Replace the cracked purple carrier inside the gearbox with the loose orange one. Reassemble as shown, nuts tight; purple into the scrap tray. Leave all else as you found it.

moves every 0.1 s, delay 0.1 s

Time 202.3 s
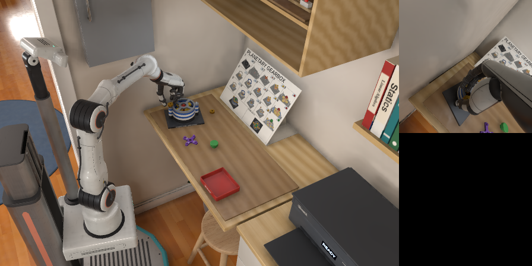C541 R464784627500600499573501569031t520540677i534592678m509592678r486558593l469556583e407709505

R525498466501494501500
R532500483500495501500m499491498
R524501508499495500500t500499500
R498501526499495500500i499496499m500499500
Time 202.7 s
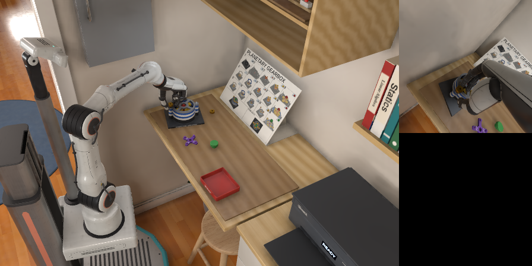C541 R470783618500600500566500575030t522542676i535595679m509592678r486557594l470555584e405708498

R472500529500495500500i500499500m500501500
R465498510501495500500
R476498487501494499500t505507500
R505498471501494500500t501502500
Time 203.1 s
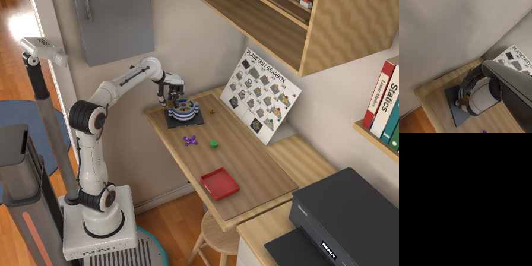C541 R464784627500600499559501581031t521539676i534591678m509592678r486557594l470555584e407709503

R531499471501494501500
R535501489500495501500t499500500m499492498
R522502511499495501500i498495499
R493501525499495500500i499497499
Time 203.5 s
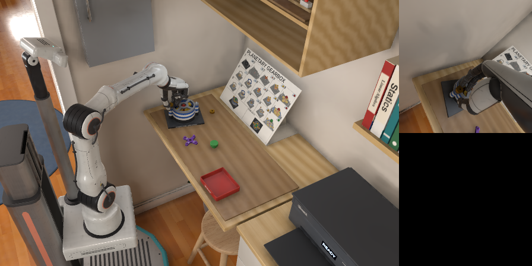C541 R471783619500600500551500586030t522541676i535594679m509593678r486557594l470555584e406708499

R467499524500495500500
R464498503501494499500t504502500
R479499482501494499500t507508499i500501500
R509498473501495500500t502502499
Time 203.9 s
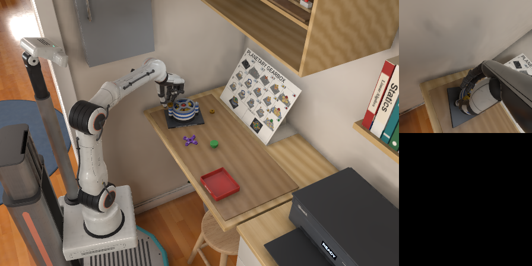C541 R463784626500600499543501590030t520539677i534591678m509592678r486557594l470555584e407709502

R534499477501495501500
R536501495500494501500t499499500
R521501515499494501500i499495499
R489501523499495500500i499496500
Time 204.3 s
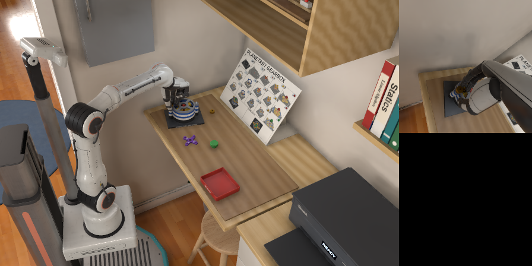C541 R472783619500600501535499594030t522541676i534595678m509592678r486557594l470555584e408708501

R463499517500495500500i500499500
R463497497501495500500
R482498479501495499500t506508499
R514499475501494500500t501503500
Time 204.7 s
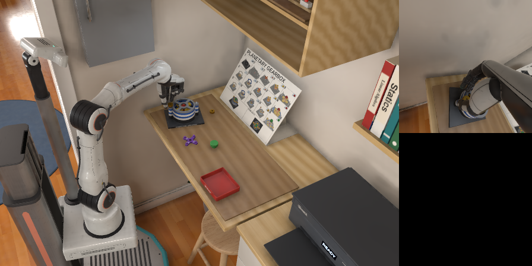C541 R462784625500600499527501596031t520539677i534591678m509592678r486557594l470555584e408709503

R538499483500494501500t500501500
R536501501499495501500
R517502518499495500500
R485501520500495500500i499497500
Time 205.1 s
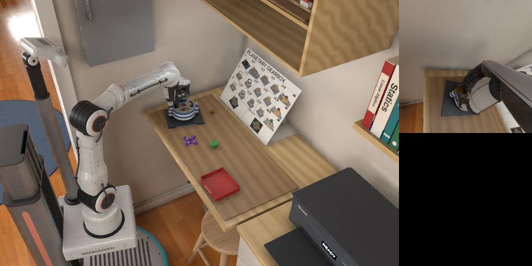C541 R472783620500600500517500598030t521542677i534594678m509592678r486557594l470555584e410709504

R460499510500495500500
R464497491501495499500
R484498477501494499500t507507499
R518499478500494501500t502502500
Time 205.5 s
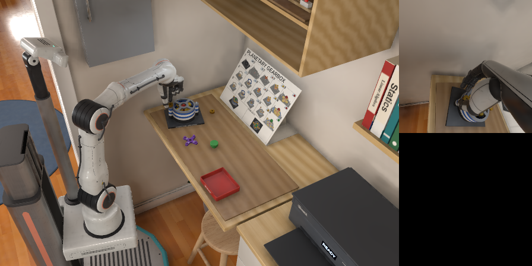C541 R462784624501600499509501600030t520540677i533591678m509592678r486557594l470555584e409709504

R541500490500494501500i500501500
R536502507499495501500t499500500
R514501520499495500500i499496499
R481500517500495500500
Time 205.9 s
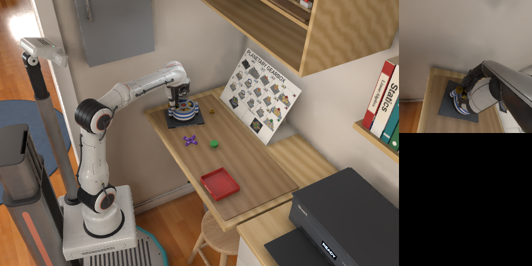C541 R473783621500600500499500600030t522541677i534594679m509592678r486557594l470555584e414710508

R459499503500495499500
R466498484501494499500
R489498474501494500500t507507499
R521499481500495501500t502502500
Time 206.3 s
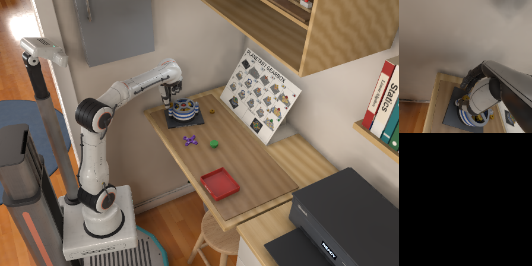C541 R462784623501600500490501600031t520539677i534592678m509592678r486557594l470555584e412709506

R541500498500495501500
R533502514499495500500t499500500
R509501522499495500500
R478499513500494500500
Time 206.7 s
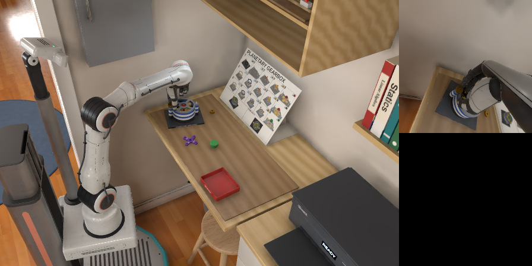C541 R473784622500600500482500598030t522541677i534594679m509592678r486557594l470555584e418711512

R459499495500494499500
R469498479501495500500
R493498473501495500500t507507500
R525499485500495501500t502502500
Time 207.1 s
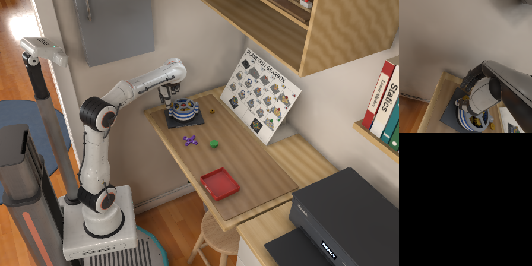C541 R462784622501600500473500596031t520540677i534592678m509592678r486557594l470555584e414710509

R541500505499494501500
R530502519498494500500t499499500
R504502524499495500500
R475500509500495500500i499497499
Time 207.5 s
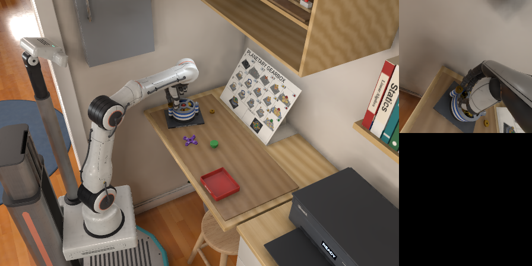C541 R473784623500600500464500593030t522541677i534594679m509592678r486557594l470555584e422713516

R460498488501495499500
R474497474501494499500
R499498472500494500500t506507499i500501500
R526500490500495501500t501502499
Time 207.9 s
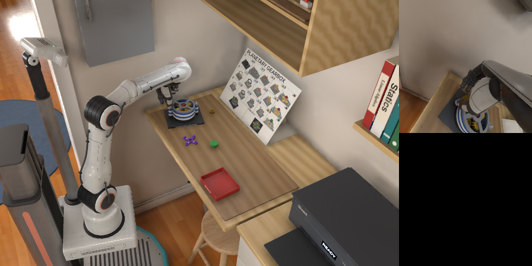C541 R462784621501600500456500590031t520539677i533591678m509592678r486557594l470555584e418711513

R539500513500495501500t500501500
R526502524499494500500
R500502523499494500500
R474500504499495499500i500497500
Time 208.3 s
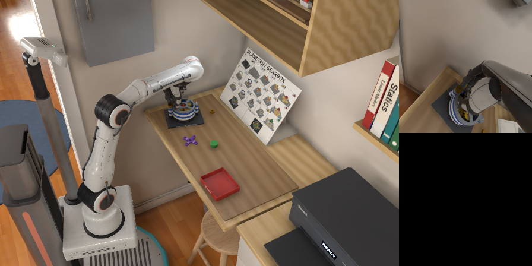C541 R473784625500600500448500585030t521541677i534594678m509592678r486557594l470555584e427716521

R463498483500495499500i500499500
R482498481
R508500493t508506499
R516501500t503504499
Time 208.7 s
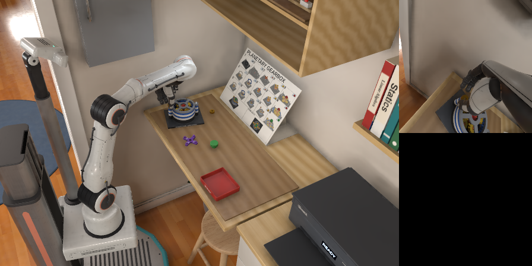C541 R463784622501600500442500581032t520539677i533591678m509592678r486557594l470555584e422713518

R507500500t501501500
Rt499499500
hold
hold
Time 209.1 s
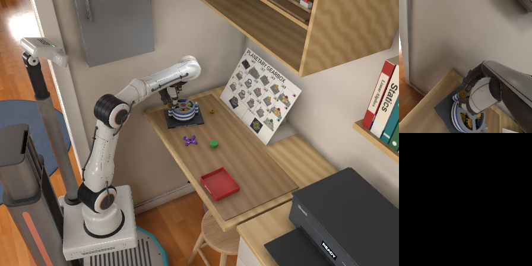C541 R467784623500600500442500582029t521541676i533592678m509592678r486557594l470555584e425715520

hold
hold
R499498499
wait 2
R500499499
hold
Rt500505500i500496500m500495500
hold
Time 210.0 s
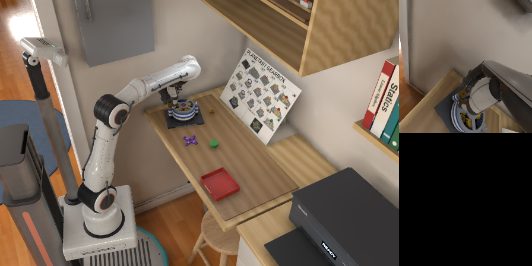C541 R467784623500600500442500582029t521541676i533592678m509592678r486557594l470555584e425715520

Ri500495500m500495500
Rt500501500i500495500m500495500
Rt500499500i500495500m500495500
Ri500495500m500495500
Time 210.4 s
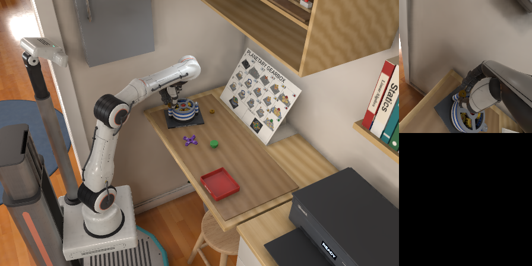C541 R467784623500600500442500582020t521545677i533586678m509586678r486557594l470555584e425715520

Rt500503499i500499499m500499499
Rt501511498i499497499m500497498r500500497l500500498
Rt502518495i499494497m499494496r500500496l501500496
Rt502519494i499492497m499492496r500500496
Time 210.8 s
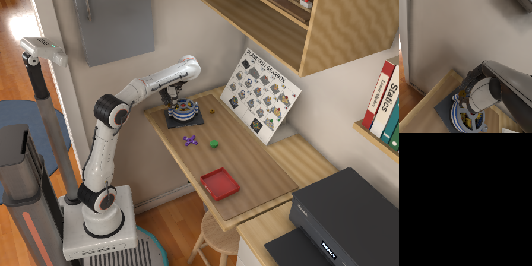C541 R467784623500600499442500582016t522546676i534584678m509583678r486557591l470556582e425715520

R499499499500507500500t501513497i499493498m500493498r500500496l501501496
R499499499500523500500t501512497r500500496l501501496
R499499499501534500500t501514496i498492498m500494498r500501496
R499499499501536499500t502517495i498492497m499493497r500501496l500501497
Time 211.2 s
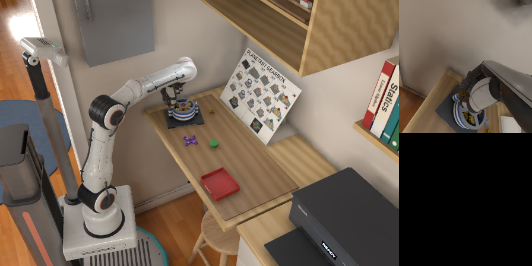C541 R468784623500600499462501593015t521547676i534583678m509582678r486557587l470557578e421713516

R499498499501534499500t502518494i498491497r500501496l500501497
R499498499501530499500r499501496l500501497
R499498500501527499500m500493497r499501497l500501497
R499498500501526498500
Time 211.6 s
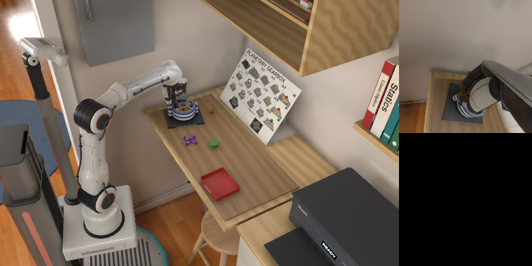C541 R467784622499600499511501599014t521547676i534583678m508582677r486558582l470558574e412709506

R499499499501525498500i498492497r500502498l500501499
R499498500500525499500
R499498500500525499500
R499499500500526499500t504517495r499502499
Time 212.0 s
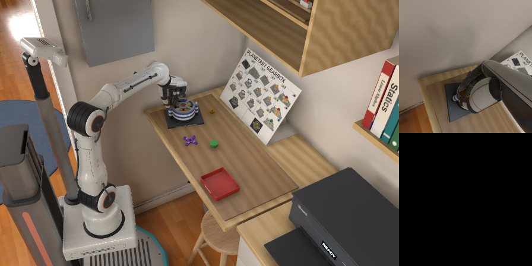C541 R467784622499600499548501587014t520547676i533583678m508582677r486560580l469559573e407708501

R499498500500527499500
R499498500500527499500
R499499500500531499500
R499499500499535499500
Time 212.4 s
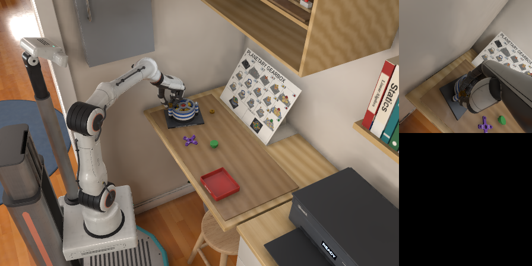C541 R467784622499600500580500560014t521547676i534583678m508582678r485561580l469559572e406708502

R499498501499526499500
R499498501499511499500
hold
hold
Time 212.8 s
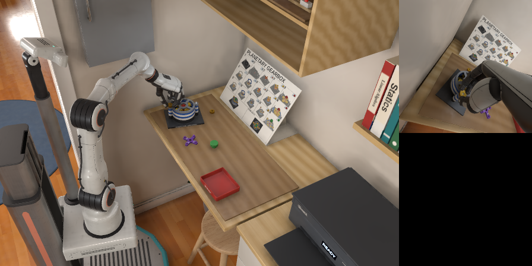C541 R467784622500600500594500533014t520547676i533583678m508582678r485561580l469559572e407709508

R500499499500500500500
hold
hold
hold
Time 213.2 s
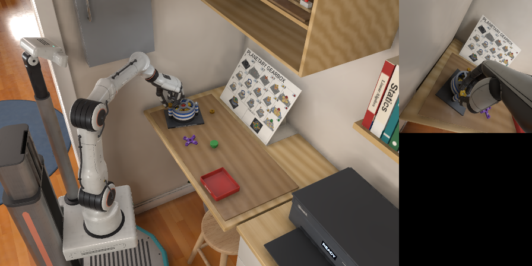C541 R467784622500600500594500533014t521547676i533583678m508582678r485561580l469559572e407709508

R500499499
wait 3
Rt503515496m500494497
Rt501506499i499497499m500497499r501500500l499500500
Rt500499500i500501500m500501500
Rt500499500i500501500
Rt500499500i500502500m500502500
Rt500498500i500502500m500502500r499500500l501500500
Rt500496500i500505500m500505500r499500501l501500501
Rt501492500i500508500m500511500r499498506l502498505
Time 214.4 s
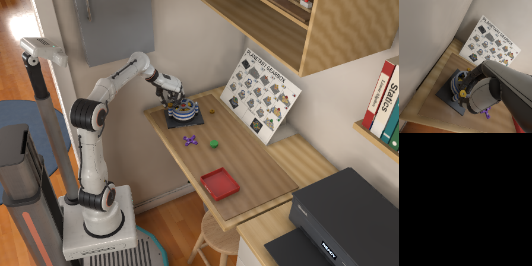C541 R467784622500600500594500533020t520544676i534586678m508585678r486561580l468559572e407709508

Rt501495500m500509500r500498505l501499505
Rt501498500m500505500r500497509l501498508
R500499499500499500500l500500505
R500499499500487500500r500499507
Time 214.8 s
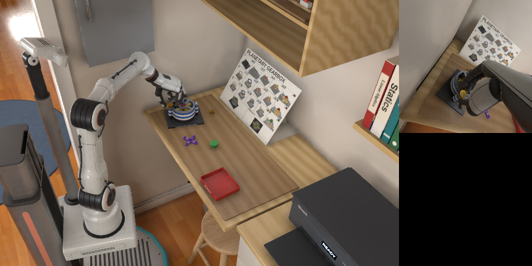C541 R467784622500600500594500533034t521539676i534594678m508594678r486558588l469557580e407709508

R500499500500472500500r500500503l501500502
R500498500500466500500r500500503
R500498499501469500500
R500498498501472500500l500499501
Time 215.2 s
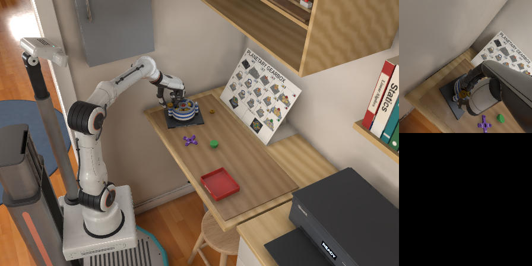C541 R467784623500600498574501567034t521539676i534594678m508594678r486557593l470557583e407709503

R501498498501474501500l500499501
R501499499501474501500l500499501
R501499499502474501500
R501499499502475500500l501500501
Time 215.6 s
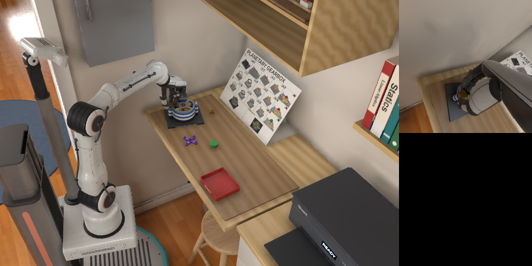C541 R467784622500600498536501593034t521539676i534594678m508594678r486557594l469556584e408709502

R501499499501475500500
R500499499500473501500
R500499500501472501500
R500499500501471501500
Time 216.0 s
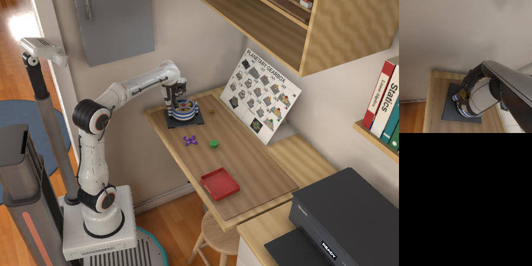C541 R467784623502600500496501600034t521539676i534594678m508594678r486557594l470556585e412709507

R500499499500468502500
R501500499499466502500
R501500499500476501500
R500500499500491501500
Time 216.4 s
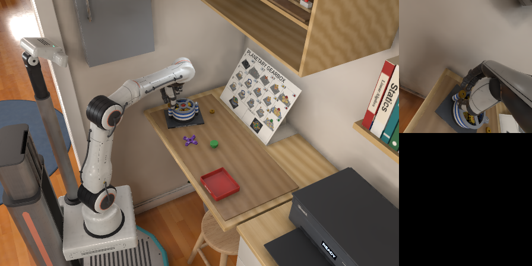C541 R467784623501600500455500589034t521539676i534594678m508594678r486557594l470556585e420712515

hold
hold
Rt500501500i500499500m501499500
Rt500504500i500496500m501496500
Rm500496500
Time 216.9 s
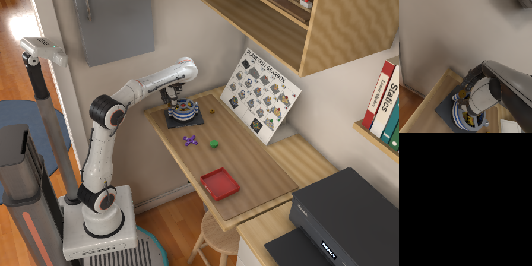C541 R467784623500600500452500588033t521539676i534594678m509594678r486557594l470556585e422713517

Rt500504500i500496500m500495500
Rt500503500i500496500m500495500
Rt500503500i500496500m500495500
Rt500503500i500495500m500495500
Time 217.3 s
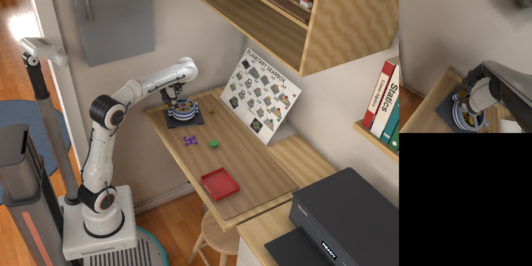C541 R467784623500600500452500588022t521544676i534588678m509587678r486557594l470556585e422713517

Rt500499500i500495500m500495500
Ri500495500m500499500
Rt500503499i500499499m500499499
Rt501510498i499497499m500496498r500500497l500500498
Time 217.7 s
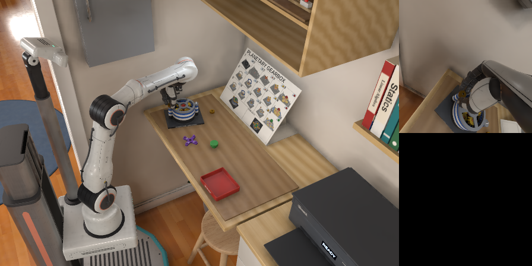C541 R467784623500600500452500588019t521544676i534583678m509585678r486557594l470556585e422713517

Rt501517496i498494498m499493497r500500496l501500496
R500499499500501500500t501513497r500500496
R499499499500512500500r500500496l501501496
R499499499500527500500r500500496l501501496
